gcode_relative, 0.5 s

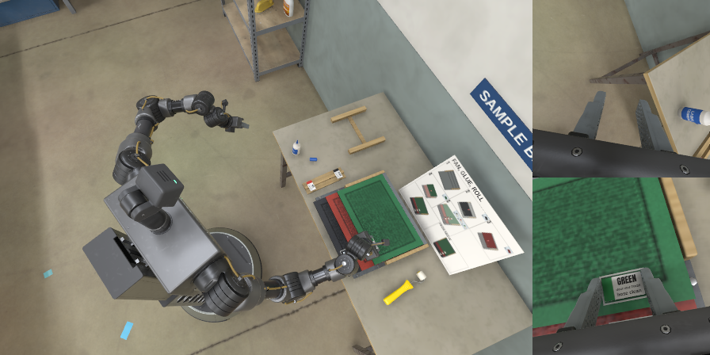R 634 -476 813, 54 -19 -82, -33 -94 0, 49. L 569 329 875, 56 -10 -82, 45 -80 41, 40. Base. Camera 156 -376 2161, 23 30 -92, 75 -66 -3

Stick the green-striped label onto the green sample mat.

T1 G91 G1 X0.0 Y0.1 Z-1.4 A-0.4 B-0.3 C0.0 S64.1
